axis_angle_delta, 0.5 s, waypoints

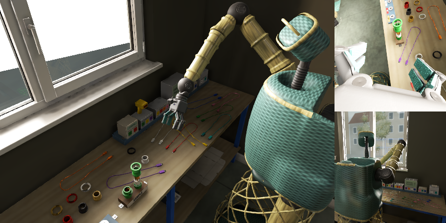R 511 288 330, -9 63 -77, 87 -32 -37, 112. Camera -110 1063 1162, 52 -62 -59, -76 -64 1

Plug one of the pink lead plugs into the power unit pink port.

position: 6.3 -16.2 -9.7; rotation: -0.99 -0.09 0.07 24.0
